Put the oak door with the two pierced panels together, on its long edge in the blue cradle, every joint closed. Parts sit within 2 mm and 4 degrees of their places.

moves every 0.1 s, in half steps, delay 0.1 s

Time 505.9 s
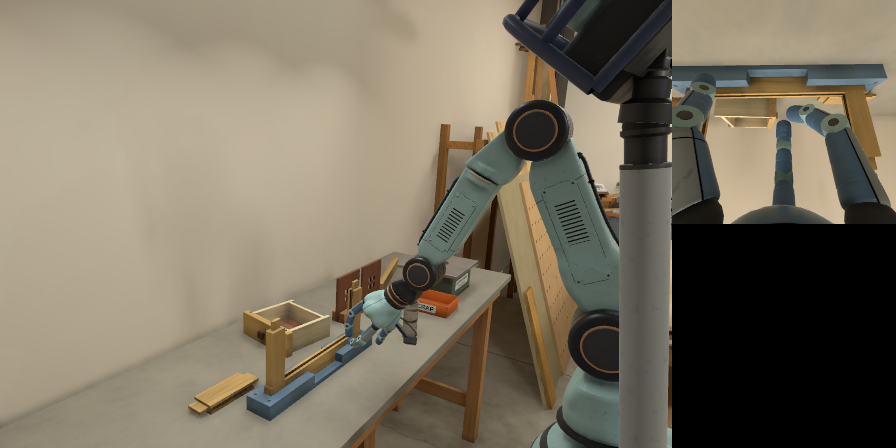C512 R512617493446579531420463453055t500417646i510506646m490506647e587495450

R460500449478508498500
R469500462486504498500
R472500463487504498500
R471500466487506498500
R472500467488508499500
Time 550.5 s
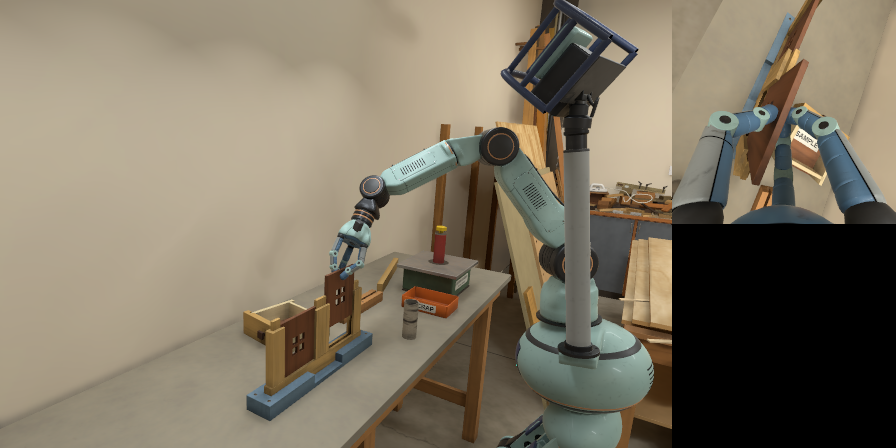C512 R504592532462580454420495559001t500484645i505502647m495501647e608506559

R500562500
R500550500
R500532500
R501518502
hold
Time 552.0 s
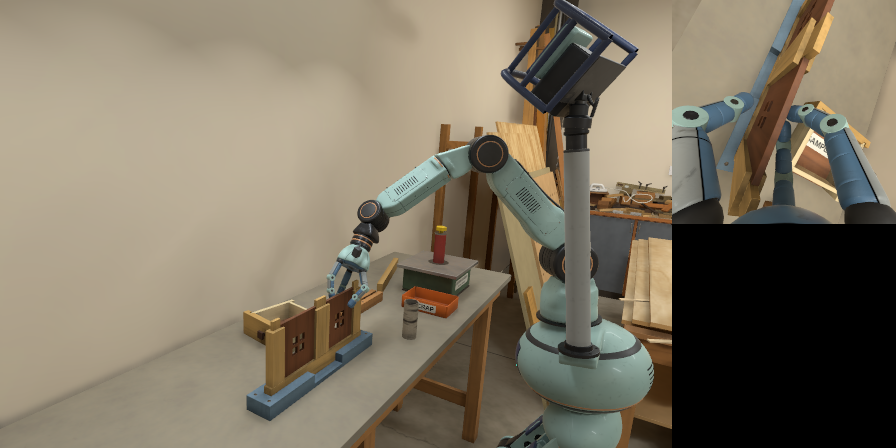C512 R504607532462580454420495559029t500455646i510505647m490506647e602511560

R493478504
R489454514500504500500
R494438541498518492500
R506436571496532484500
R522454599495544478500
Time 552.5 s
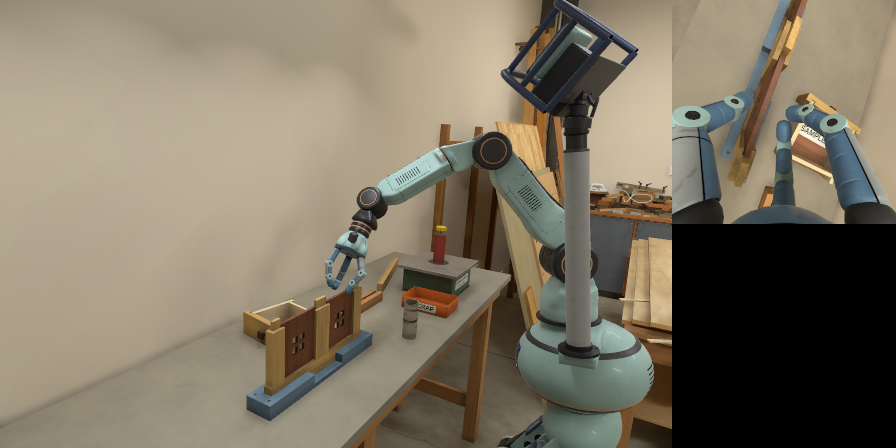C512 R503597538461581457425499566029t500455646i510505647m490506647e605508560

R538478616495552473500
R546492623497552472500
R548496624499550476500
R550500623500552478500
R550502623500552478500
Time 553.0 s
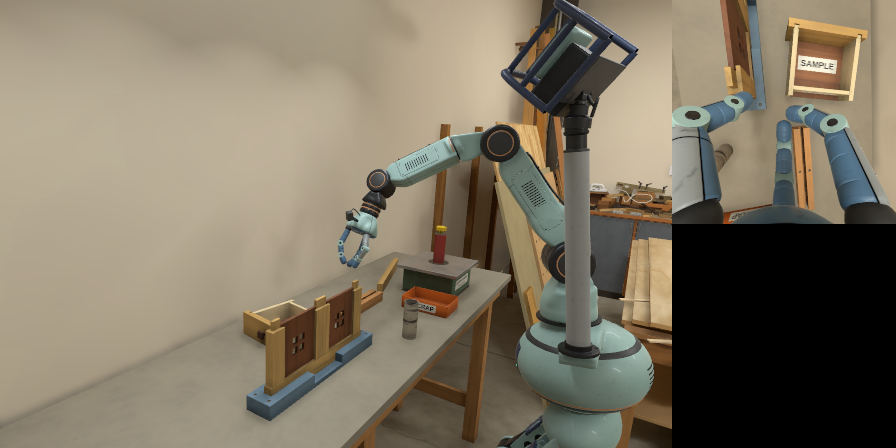C512 R513592571463589472465515592029t500455646i510505647m490506647e613503568

R550504623501552479500
R550504623501552481500
R549506621501550481500
R550506623501552484500
R550506623502552486500
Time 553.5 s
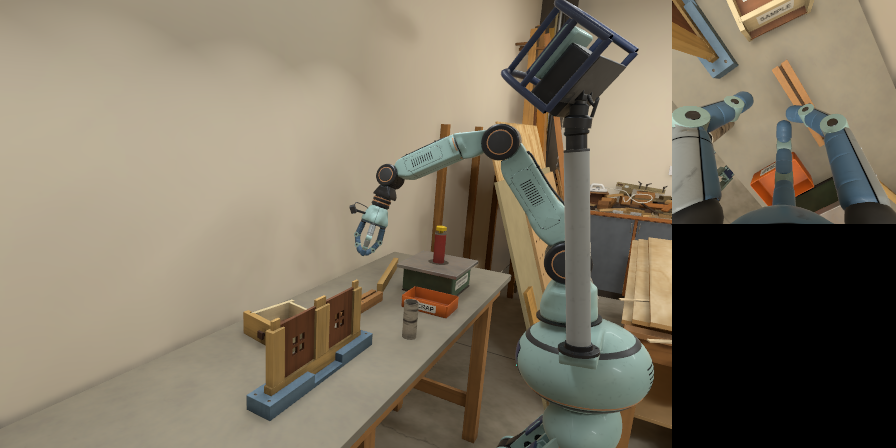C512 R527593605470595488515517597029t500455646i510505647m490506647e618502575

R552506622503552485500
R550508623504552487500
R550510623505552488500
R550510623506552490500
R550510623507552492500
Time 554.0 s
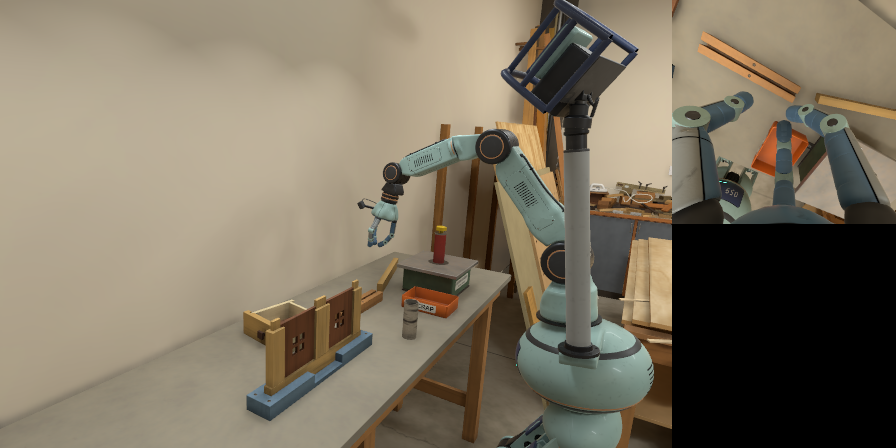C512 R541595639479598502561511578029t500455646i510505647m490506647e619506585

R550510623509552491500
R549510621510552493500
R548512624511554494500
R548512624511554494500
R550516623513554495500
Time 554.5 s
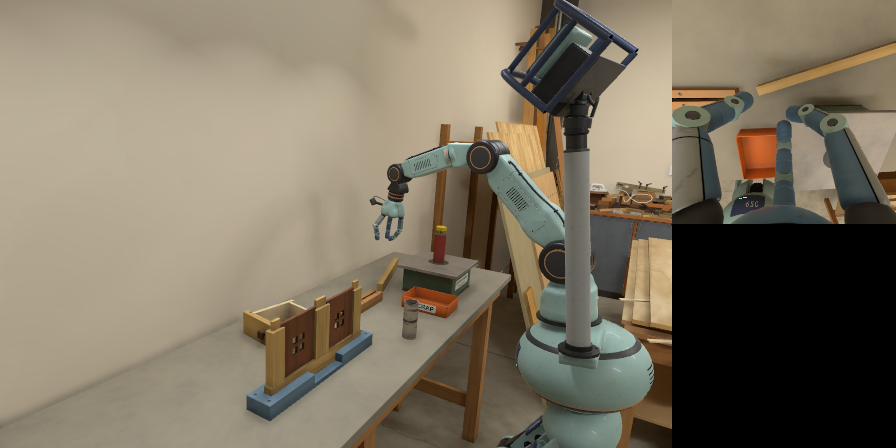C512 R554597673490598517592503540029t500455646i510505647m490506647e617514598

R550518623517556498500
R548522622518558500500
R544530615521560501500
R535546592518556500500
R523560567515546499500
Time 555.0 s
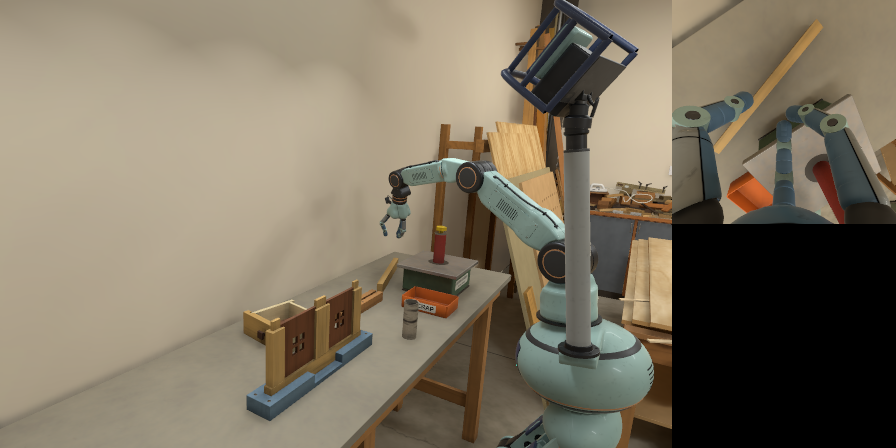C512 R568603705505595532599500486029t500455646i510505647m490506647e615531614

R511558535511528499500
R501546511
R497526499
hold
hold
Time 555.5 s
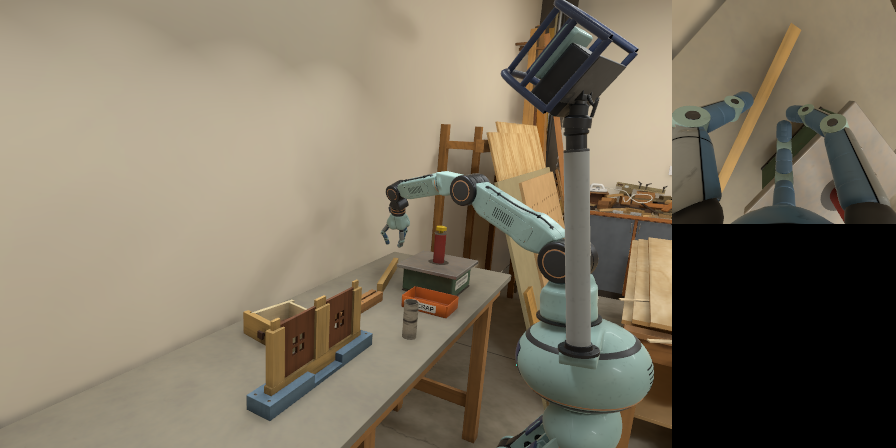C512 R570614712511593536595501469029t500455646i510505647m490506647e613542619

hold
R490520480
R481540460
R476552454500498500500
R478558457
R484566470
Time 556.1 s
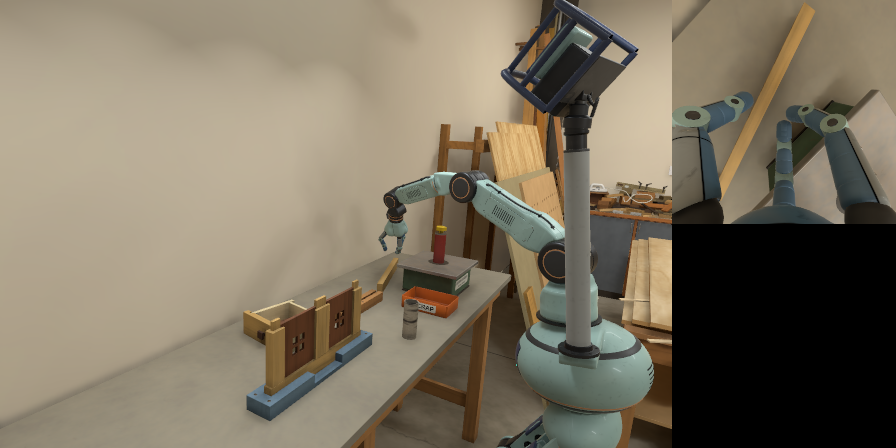C512 R567621705511593536595501470029t500455646i510505647m490506647e611540616

R491570482
R495568491
R498560496
R500544500
R500530500
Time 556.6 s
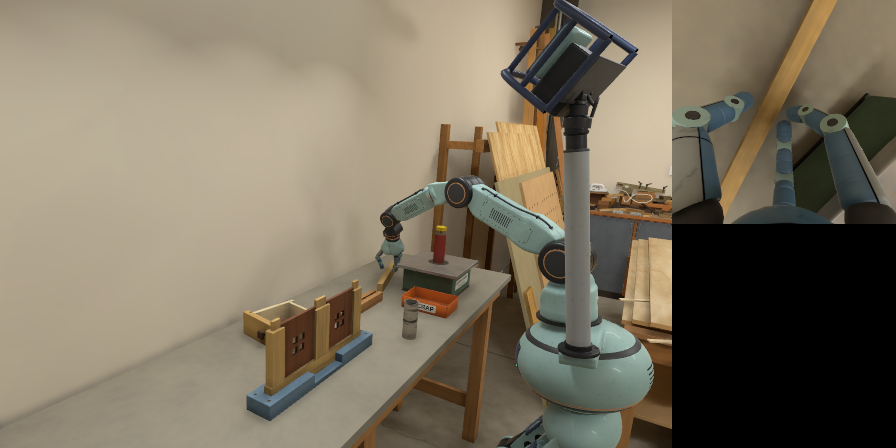C512 R564639700511593536595500470029t500455646i510505647m490506647e607545616

R500514500
hold
hold
hold
Rt500505500i495498500m504497500
hold
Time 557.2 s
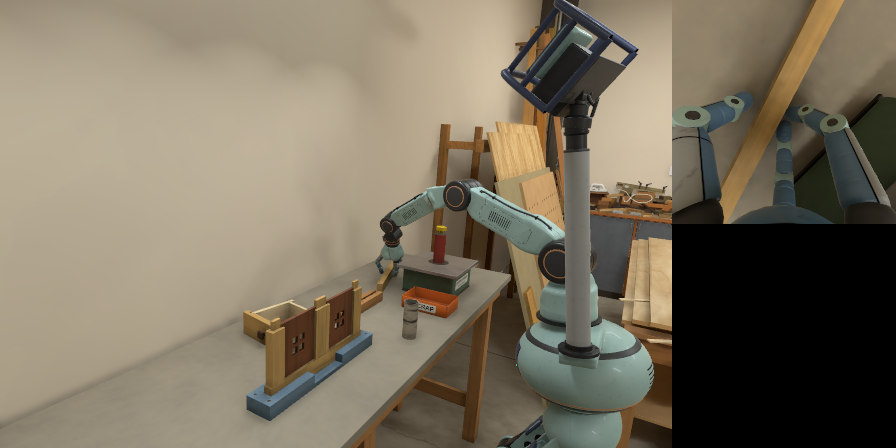C512 R564643700511593536595501470029t500455646i510505647m490506647e607547617

Rt500505500i495497500m505497500
Rt500505500m504498499
Rt500505500i497498499m504498499
Rt500505500
Rt500505500
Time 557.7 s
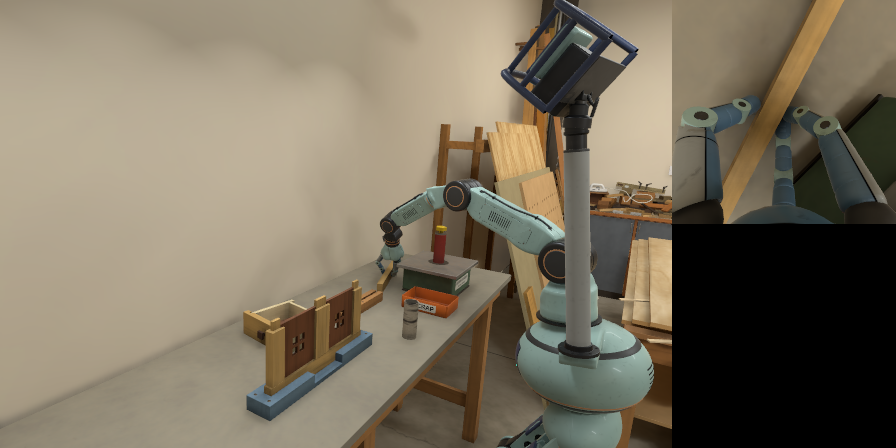C512 R564643700511593536595501470018t500464646i507503648m493503647e607547617

Rt500505500
Rt500503499i492497496m507497496
Rt500514495i479489485m521489485
Rt500525489i468483471m532483472
R500500500t500529486i464481464m536481465
Rm535482465
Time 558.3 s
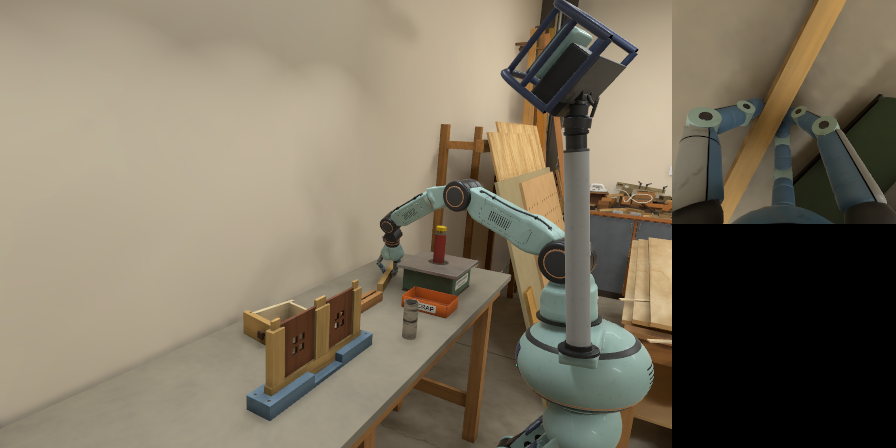C512 R564643700511593536595500470012t500468646i505501646m495501646e607547617

R500494500t500529487m535482465
R500466500t500528487
R500440500
R501452497
R499480498
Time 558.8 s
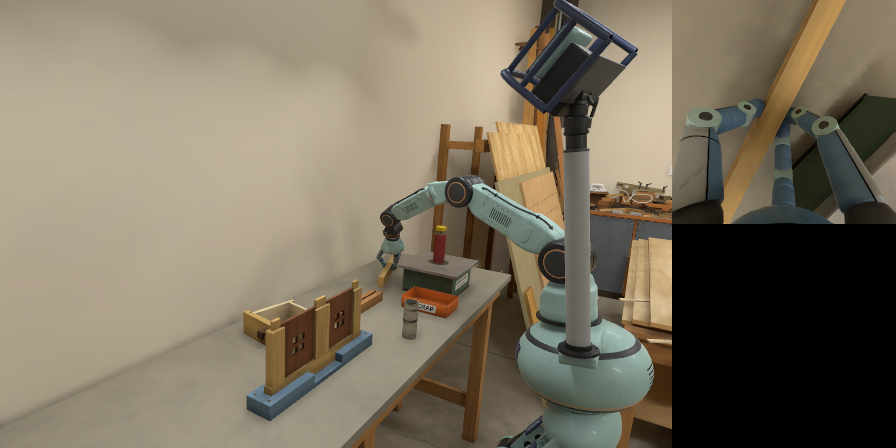C512 R564635701510593536596501470011t500469645i505501646m495501646e608544616

hold
hold
R500478496499496498500
R494456485496488497500
R481444454491474496500
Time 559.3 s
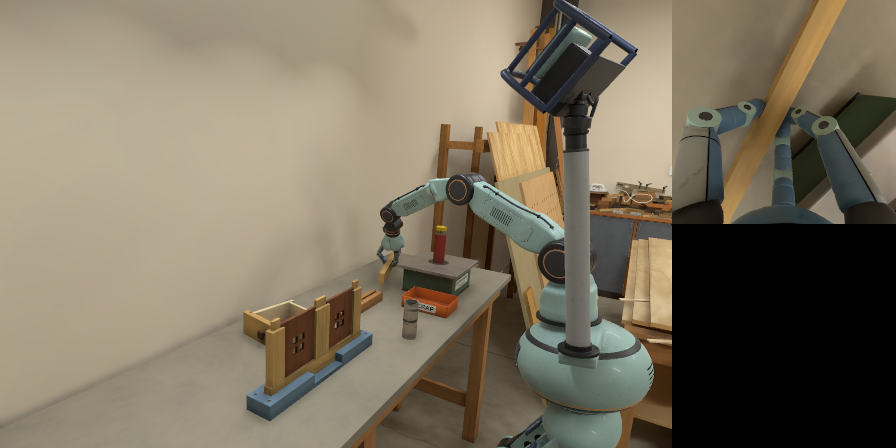C512 R564631700511593535596499473011t500469645i505501646m495501646e608541615

R468444422487460493500
R460448401485454492500
R457454392484452490500
R454460389485452492500
R453462387486454494500
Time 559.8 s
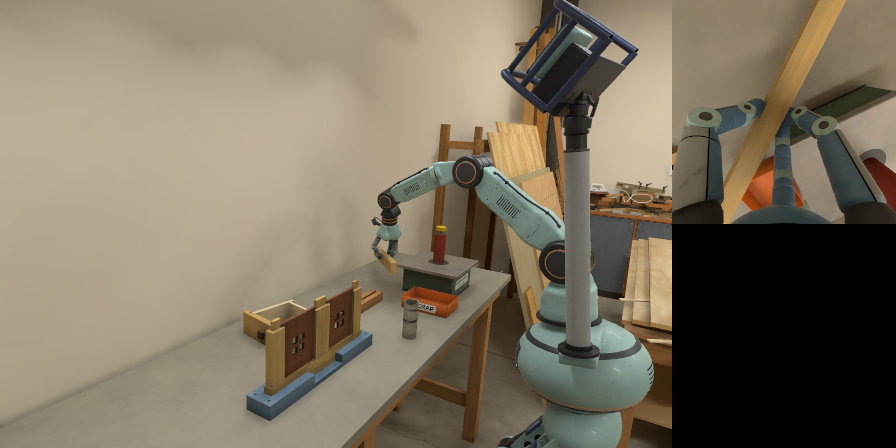C512 R554618676505596527599492512011t500469645i505501646m495501646e609526604

R452462385487454496500
R452464385487454496500
R453464384487454498500
R453466384490454498500
R452468385490454498500
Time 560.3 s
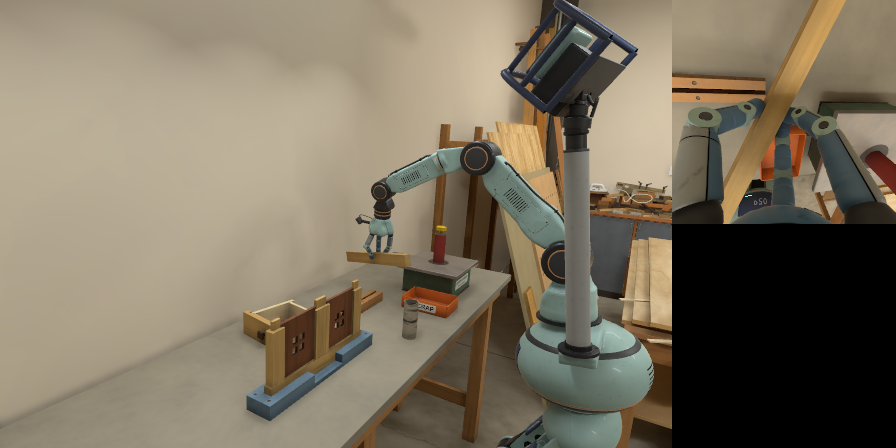C512 R542608645499598518584491553011t500469645i505501646m495501646e609515589

R452468385491454500500
R452468385490454503500
R453468384490452503500
R453468384492452502500
R452468385493452504500
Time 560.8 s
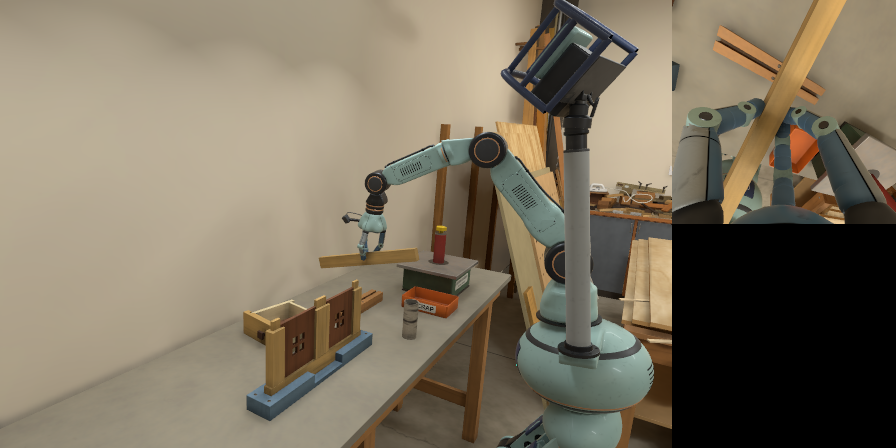C512 R529600613492599509553496585011t500469645i505501646m495501646e610508577

R452470385492452506500
R452470385492452506500
R453470387495452507500
R453470387495452507500
R453470384494452510500
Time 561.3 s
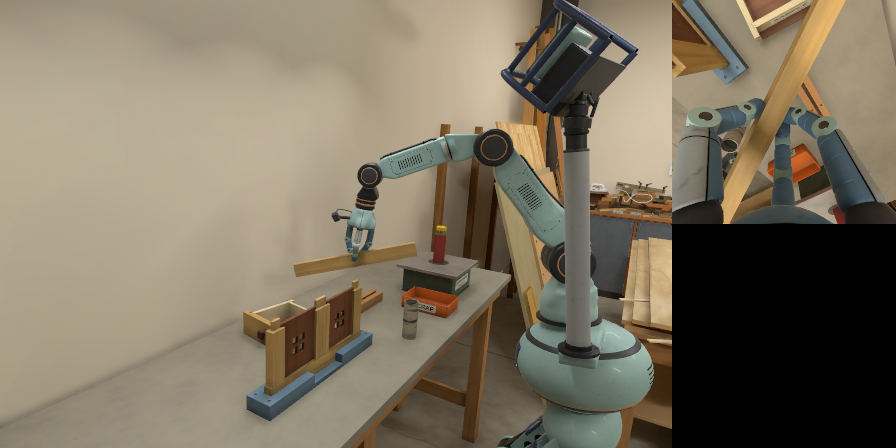C512 R516591582485599499510502599011t500469645i505501646m495501646e609506567

R453472384494452510500
R452474385494452510500
R450474386495452512500
R452476385496450513500
R453476384495448516500
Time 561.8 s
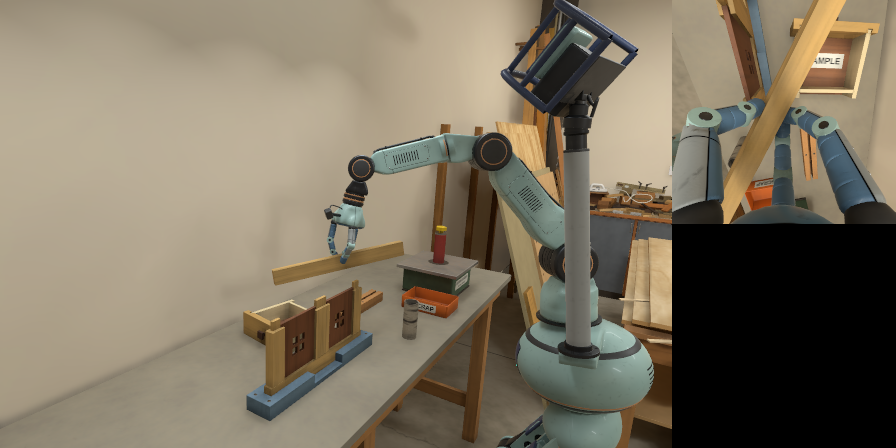C512 R504584549479597487465505593011t500469645i505501646m495501646e604509558

R452480385495448516500
R452486390495448516500
R458504402495446516500
R467520423496450513500
R481530458497470506500
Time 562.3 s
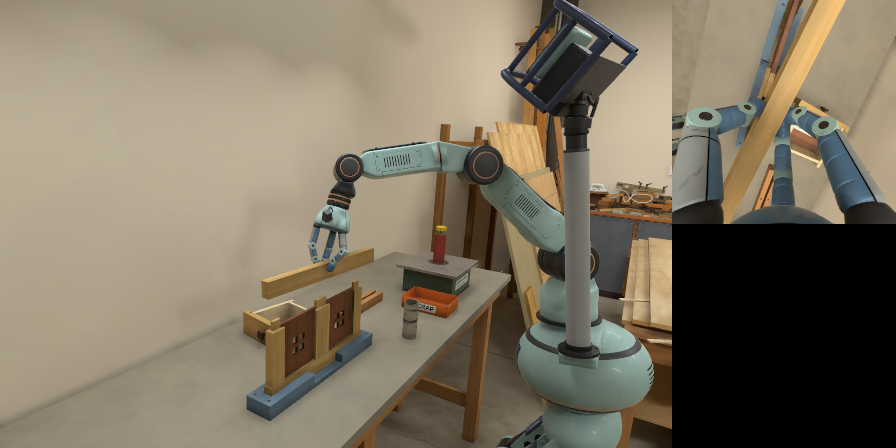C512 R492582520476593472424500565011t500469645i505501646m495501646e594517549

R493532486
R500520500
hold
hold
R501500502500500500500
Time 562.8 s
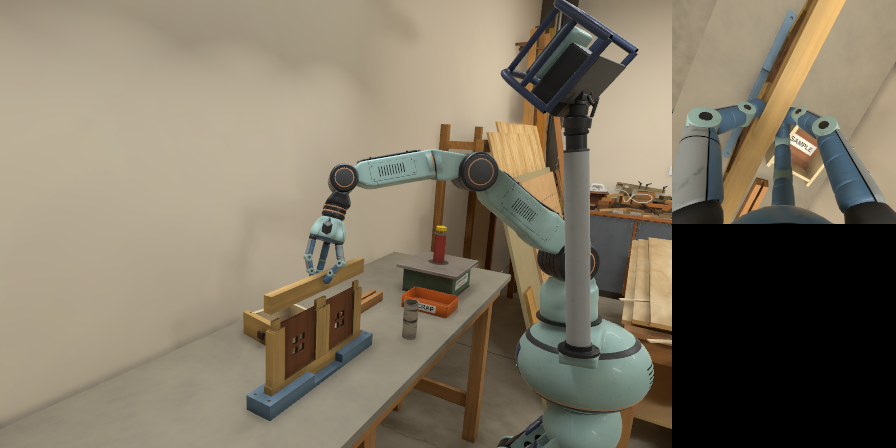C512 R490587516477592469418499558011t500469645i505501646m495501646e591522547

R500502500
R499514498
R500528496
R500522496
hold
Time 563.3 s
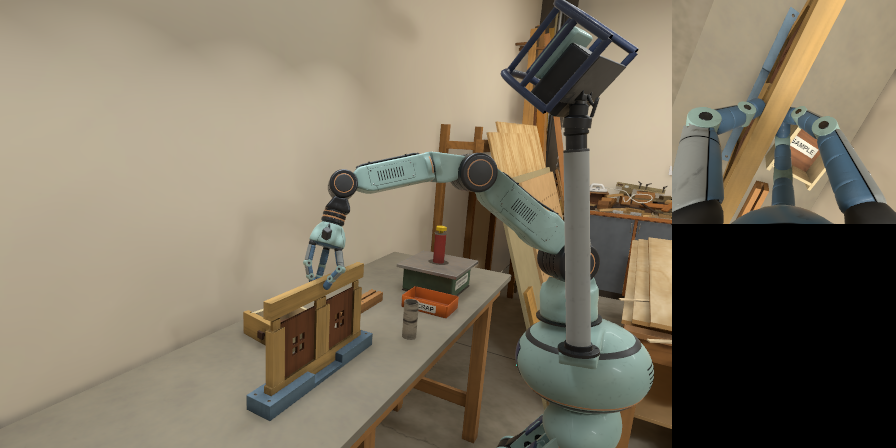C512 R490591515477592469418499558011t500469645i505501646m495501646e590522547

hold
hold
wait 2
R500500500500498500500
R502504499
R502506499
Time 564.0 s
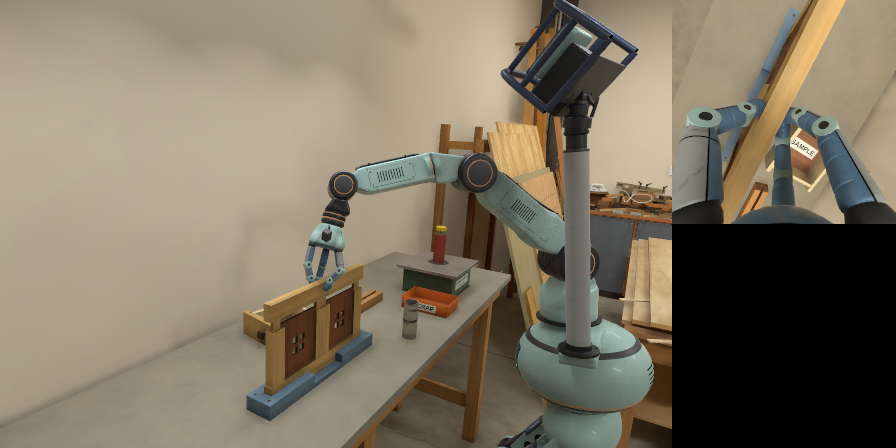C512 R490592515477592469418499557011t500469645i505501646m495501646e590522547

R500508500
R501508502
R501510502
R500508500
R500508500
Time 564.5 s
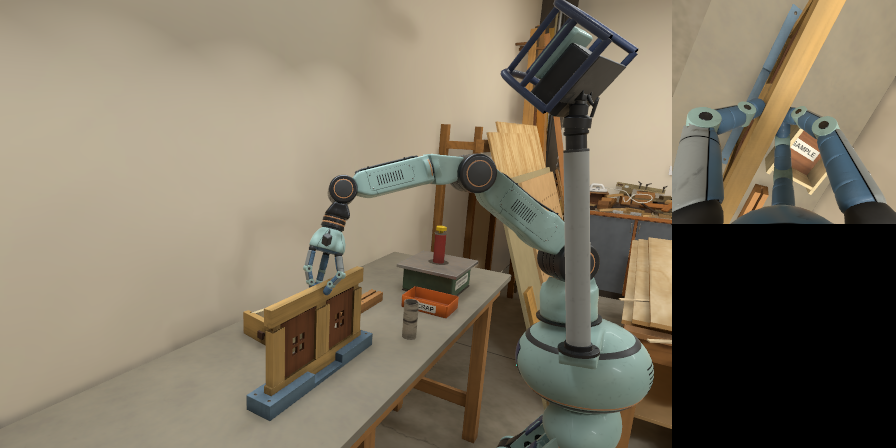C512 R490594515477592469418499557011t500469645i505501646m495501646e590523547

R500510500
R500510500
R500510500
R502510499
R502510499
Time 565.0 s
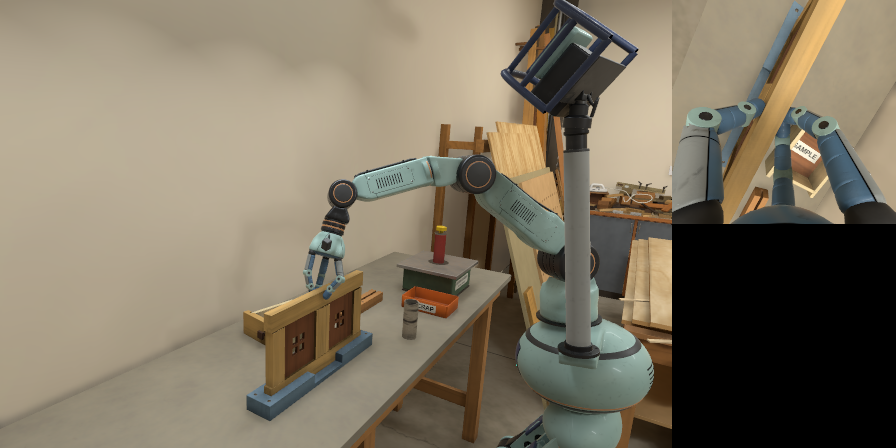C512 R490597515477592469418499557011t500469645i505501646m495501646e589523547

R500508500
hold
hold
Rt500487501i494499495m505499496
Rt500474501i505505500m495505500
Rt500471501
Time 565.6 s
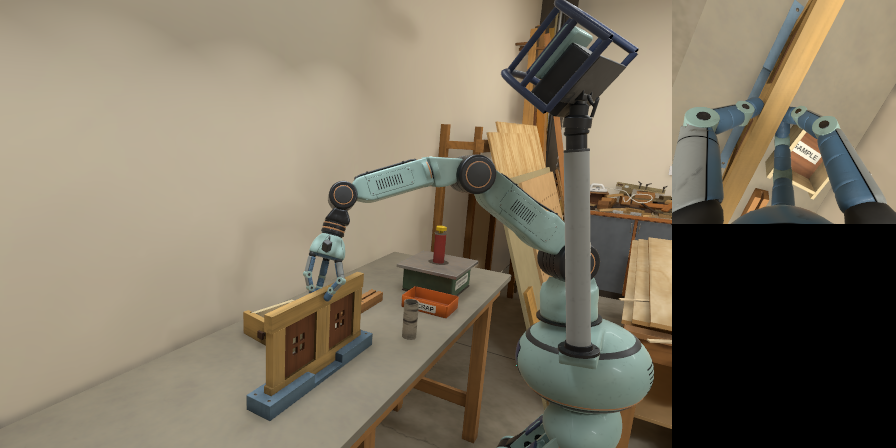C512 R490598515477592469418499557016t500463646i506500646m494500646e589523547

Rt500477498i504505501m496505501
R500502500t500496499
Rt500505500
R500500500t500508501
hold
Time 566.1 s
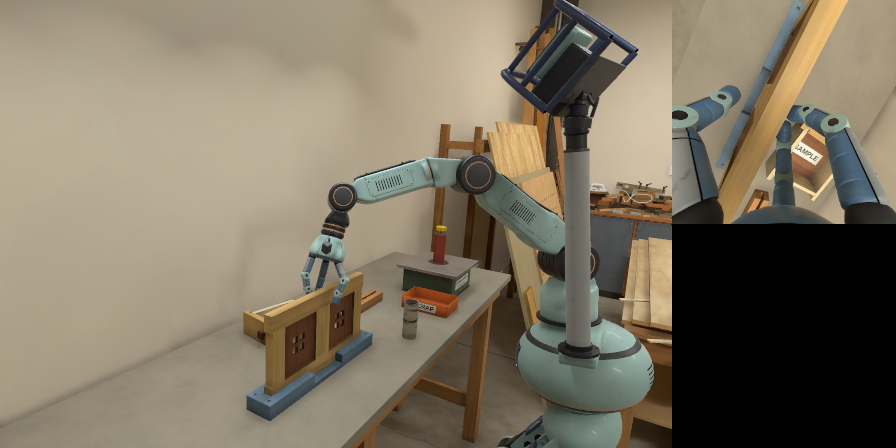C512 R490599515477592469418499557038t500443646i510506647m490505646e589524547

Rt500502501
hold
hold
R495482503t500510500i528517500m471517500
R492458506t500509500i529517500
R495434512
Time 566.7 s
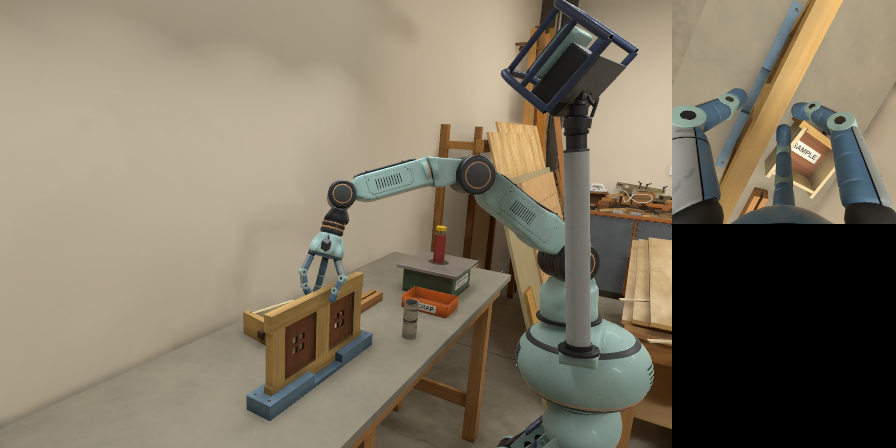C512 R490596516477592469418499557052t500451647i523513648m477513648e589524547

R506418515
R541424515
R576442512
R598454510
R606462508502500499500
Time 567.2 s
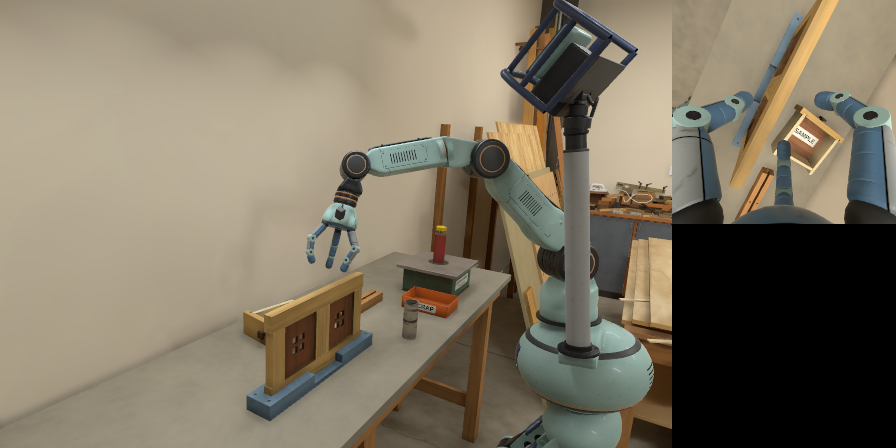C512 R500578519476592469418498557074t500455647i539523647m461522647e598513549

R607466507
R607470506
R591476507
R568482505
R535492502
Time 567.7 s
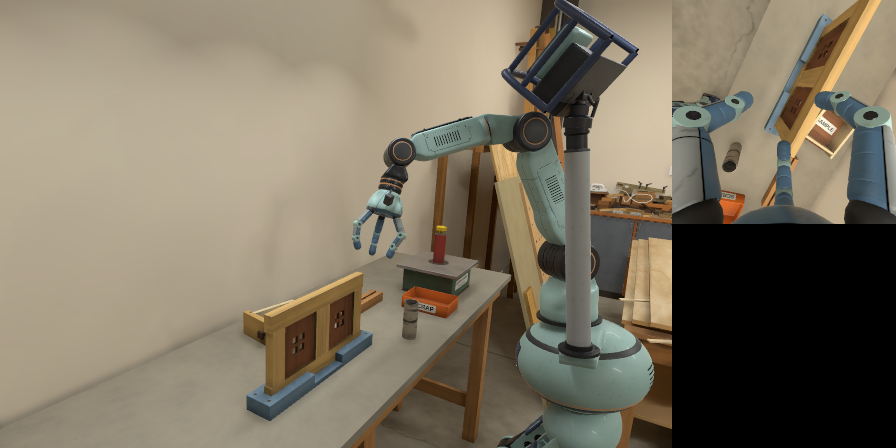C512 R527569522476592470418497557074t500455647i539523647m461522647e625495553

R511498499
hold
hold
hold
hold
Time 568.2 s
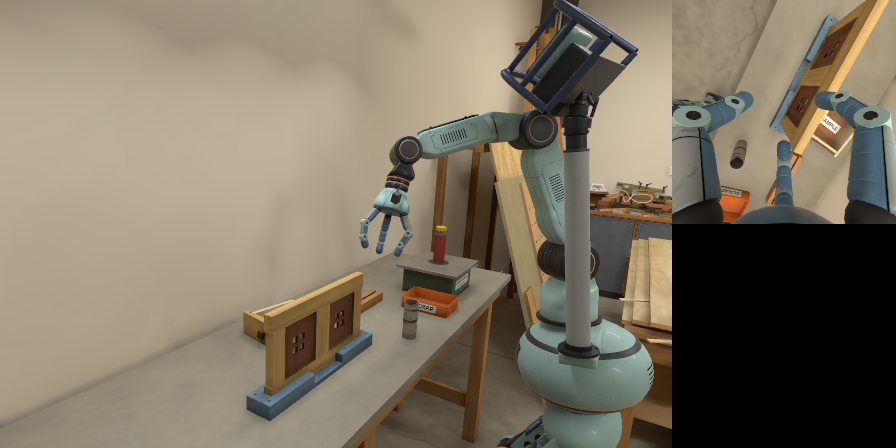C512 R530569522477592470418498557074t500455647i539523647m461522647e629494554

hold
hold
hold
hold
hold
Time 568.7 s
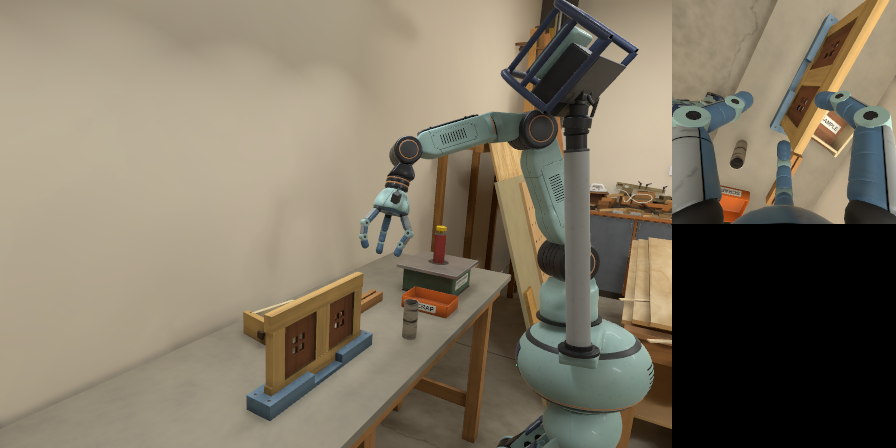C512 R530569522477593470418498557074t500455647i539523647m461522647e629494554

done
